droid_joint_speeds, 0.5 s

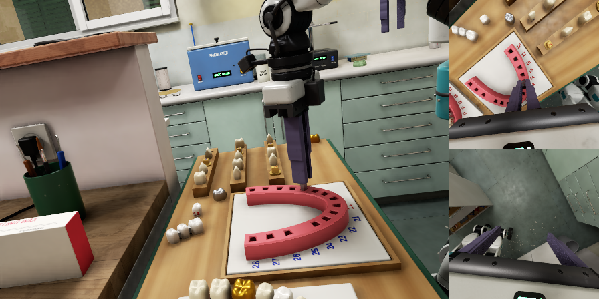R joints 148 62 -127 98 -64 102 -150, 407 -375 261, 0 0 -100, 0 -100 0, 128. L joints 36 131 -59 124 111 -61 11, 212 516 81, 0 0 -100, 24 -97 0, 11. Torso joints 354. Base. Camera -113 957 322, 72 -62 -31, -68 -72 -16

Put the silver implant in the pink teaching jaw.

[0.00, -0.01, 0.00, -0.01, 0.01, 0.00, 0.01, 0.00, -0.05, -0.08, -0.09, 0.00, -0.10, 0.12, 0.05, 1.00, -0.001, 0.000, 0.000, 0.000]
